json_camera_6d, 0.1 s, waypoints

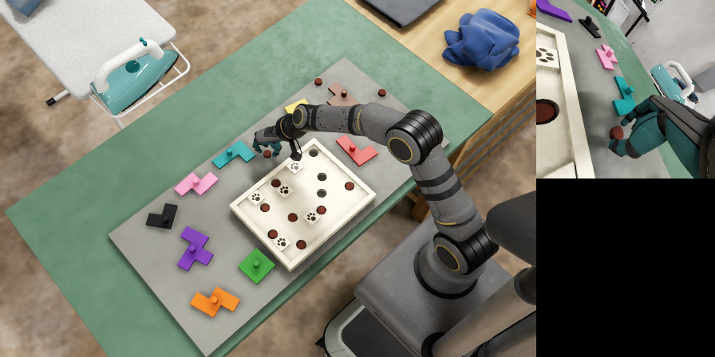R -3 -73 1496, 3 46 89, -96 -24 15, 17, tips 13 19 104, 13 59 106, 5 37 62. Base. Camera 1323, -3 -46 -89
{"arm": {"position": [-0.003, -0.073, 1.496], "rotation": [-0.279, 0.855, -0.436, -0.960, -0.236, 0.151], "gripper": 0.017, "thumb": [0.013, 0.019, 0.104], "index": [0.013, 0.059, 0.106], "middle": [0.005, 0.037, 0.062]}, "base": [0.000, 0.000, 0.000]}

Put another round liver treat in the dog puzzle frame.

{"arm": {"position": [-0.004, -0.070, 1.501], "rotation": [-0.278, 0.856, -0.436, -0.960, -0.236, 0.150], "gripper": 0.010, "thumb": [0.013, 0.022, 0.104], "index": [0.013, 0.052, 0.106], "middle": [0.005, 0.037, 0.062]}, "base": [0.000, 0.000, 0.000]}
